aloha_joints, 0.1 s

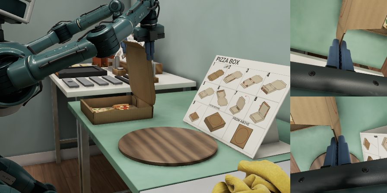R joints 111 19 -80 58 102 -101 -47, 571 -107 1063, 13 19 -97, 99 -1 13, 2. L joints 113 29 -85 59 105 -102 -56, 573 191 1064, 13 -19 -97, -99 0 -13, 2. Torso joints 255. Base. Camera 57 -1303 1198, 37 90 -22, 92 -38 0
[1.974, 0.510, -1.488, 1.036, 1.834, -1.775, -0.983, 0.02, 1.932, 0.340, -1.400, 1.011, 1.776, -1.767, -0.826, 0.02, 0.255, 0.000, 0.000, 0.000]

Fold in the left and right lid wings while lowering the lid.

[1.974, 0.462, -1.507, 0.971, 1.811, -1.736, -0.828, 0.00, 1.952, 0.321, -1.458, 0.952, 1.781, -1.721, -0.685, 0.00, 0.256, 0.000, 0.000, 0.000]
